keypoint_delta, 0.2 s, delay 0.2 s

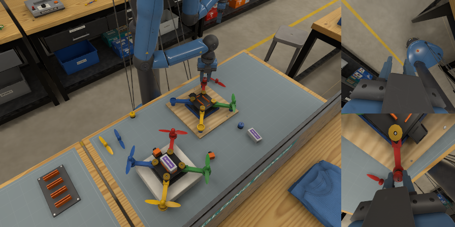R 183 844 910, 0 100 0, -100 0 2, 26. L 326 810 1458, 0 100 0, -20 0 -98, 33. Base. Camera 1720, 0 78 62, 100 0 0

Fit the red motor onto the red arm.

R500509500474500500526500499 L500500500 B500500500
